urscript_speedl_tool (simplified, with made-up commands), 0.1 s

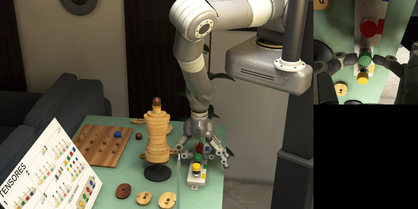R 142 927 1379, 0 100 0, 99 0 -12, 29, tips 0 -28 157, 30 107 171, 0 24 159, -30 102 173. Base. Camera 981, -1 45 89, 100 1 0

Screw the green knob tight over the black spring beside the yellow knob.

speedl(in_tool([0.000, 0.000, 0.000, 0.02, 0.04, 0.11]), a=5)
rq_move(215)
set_thumb([0.000, 0.018, 0.001])
set_index([0.000, 0.072, -0.062])
set_middle([0.000, -0.029, -0.005])
set_ring([0.000, 0.105, -0.075])
set_base([0.000, 0.000, 0.00])
